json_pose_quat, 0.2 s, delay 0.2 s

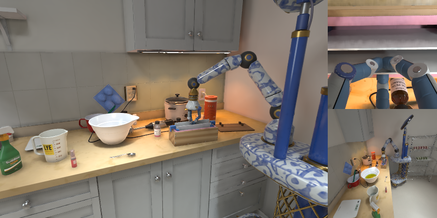R 395 342 118, 2 -2 -100, 61 79 -1, 0, tips 0 -6 146, 6 3 145, -8 6 146. Base. Camera -538 938 497, 89 -38 -25, -39 -92 -1
{"arm": {"position": [0.395, 0.342, 0.118], "rotation": [0.011, 0.324, 0.946, -0.006], "gripper": 0.000, "thumb": [0.000, -0.006, 0.146], "index": [0.006, 0.003, 0.145], "middle": [-0.008, 0.006, 0.146]}, "base": [0.000, 0.000, 0.000]}

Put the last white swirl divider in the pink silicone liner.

{"arm": {"position": [0.394, 0.343, 0.103], "rotation": [0.011, 0.324, 0.946, -0.005], "gripper": 0.019, "thumb": [0.000, 0.013, 0.133], "index": [-0.018, -0.010, 0.126], "middle": [0.016, -0.009, 0.128]}}
